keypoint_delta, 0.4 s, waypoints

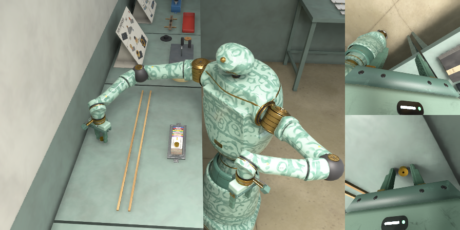R -356 1237 1306, -1 100 0, -84 -1 54, 40. L 269 1089 814, 0 100 0, -80 0 -60, 73. Base. Camera 1251, 1 64 77, 100 -1 0

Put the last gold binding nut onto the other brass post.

R500500500466500521534501478 L500500500 B500500500
